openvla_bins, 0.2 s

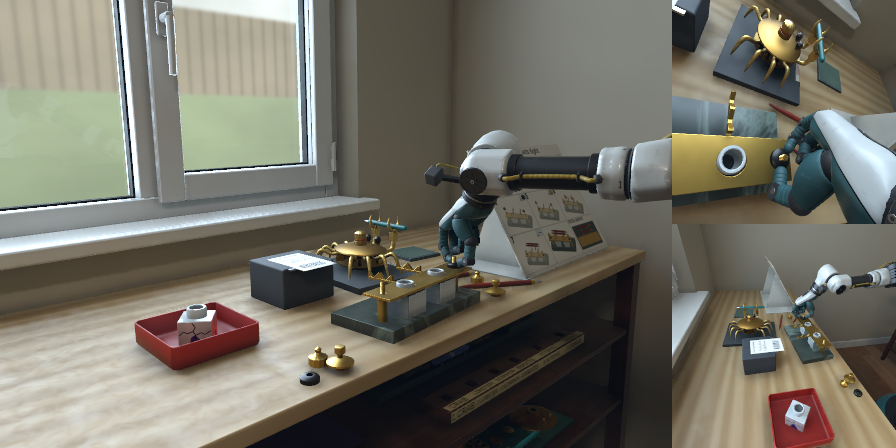R 223 80 974, 4 100 7, -29 -5 96, 10, tips 18 28 107, 18 64 107, 6 44 68, -10 42 60, -22 40 54. Base. Camera 317, -2 -98 -18

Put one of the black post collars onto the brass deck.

128 128 128 128 128 128 40 128 125 130 128 132 128 128 128 128 128 128 128 128 128 128 128 128 128
